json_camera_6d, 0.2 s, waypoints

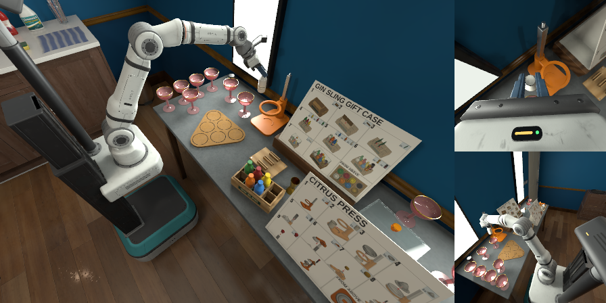R 180 -381 1045, 63 45 64, 5 79 -61, 20. Base. Camera 857, 0 -62 -79
{"arm": {"position": [0.180, -0.381, 1.045], "rotation": [0.774, -0.418, -0.475, 0.053, 0.792, -0.609], "gripper": 0.020}, "base": [0.000, 0.000, 0.000]}

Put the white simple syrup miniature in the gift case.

{"arm": {"position": [0.159, -0.359, 1.000], "rotation": [0.775, -0.377, -0.507, -0.018, 0.790, -0.613], "gripper": 0.000}, "base": [0.000, 0.000, 0.001]}
